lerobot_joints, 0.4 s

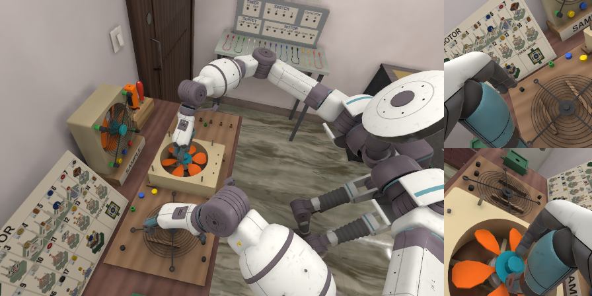R joints 137 51 -95 92 110 -58 -24, 819 -192 937, 0 -1 -100, 49 87 -1, 20, tips 21 30 153, 23 86 155, 9 54 93. L joints 132 45 -79 94 77 -72 30, 863 164 1017, 0 0 -100, -94 34 0, 119, tips 22 14 152, 30 -130 154, 6 -130 154. Torso joints 272. Base. Camera 860 443 1697, -20 -64 -74, -98 17 11
{"right_j1.pos": 137.1, "right_j2.pos": 51.1, "right_j3.pos": -95.4, "right_j4.pos": 92.1, "right_j5.pos": 110.1, "right_j6.pos": -58.4, "right_j7.pos": -23.5, "right_grip.pos": 16, "right_thumb_x.pos": 21.1, "right_thumb_y.pos": 30.2, "right_thumb_z.pos": 153.2, "right_index_x.pos": 22.7, "right_index_y.pos": 86.3, "right_index_z.pos": 155.1, "right_middle_x.pos": 8.9, "right_middle_y.pos": 54.2, "right_middle_z.pos": 92.9, "left_j1.pos": 132.4, "left_j2.pos": 45.3, "left_j3.pos": -78.9, "left_j4.pos": 94.3, "left_j5.pos": 76.8, "left_j6.pos": -72.5, "left_j7.pos": 30.3, "left_grip.pos": 100, "left_thumb_x.pos": 21.5, "left_thumb_y.pos": 13.6, "left_thumb_z.pos": 151.9, "left_index_x.pos": 29.9, "left_index_y.pos": -129.7, "left_index_z.pos": 153.6, "left_middle_x.pos": 5.8, "left_middle_y.pos": -130.2, "left_middle_z.pos": 154.5, "t1.pos": 272.1, "forward.pos": 0.0, "left.pos": 0.0, "turn_left.pos": 0.0}

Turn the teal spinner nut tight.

{"right_j1.pos": 131.1, "right_j2.pos": 42.2, "right_j3.pos": -87.5, "right_j4.pos": 74.8, "right_j5.pos": 126.4, "right_j6.pos": -83.1, "right_j7.pos": -69.7, "right_grip.pos": 16, "right_thumb_x.pos": 21.2, "right_thumb_y.pos": 30.3, "right_thumb_z.pos": 153.2, "right_index_x.pos": 22.6, "right_index_y.pos": 86.2, "right_index_z.pos": 155.0, "right_middle_x.pos": 8.9, "right_middle_y.pos": 54.2, "right_middle_z.pos": 93.1, "left_j1.pos": 132.4, "left_j2.pos": 45.3, "left_j3.pos": -78.8, "left_j4.pos": 94.2, "left_j5.pos": 76.8, "left_j6.pos": -72.5, "left_j7.pos": 30.2, "left_grip.pos": 100, "left_thumb_x.pos": 21.5, "left_thumb_y.pos": 13.6, "left_thumb_z.pos": 151.9, "left_index_x.pos": 29.9, "left_index_y.pos": -129.7, "left_index_z.pos": 153.6, "left_middle_x.pos": 5.8, "left_middle_y.pos": -130.2, "left_middle_z.pos": 154.5, "t1.pos": 271.6, "forward.pos": 0.0, "left.pos": 0.0, "turn_left.pos": 0.0}
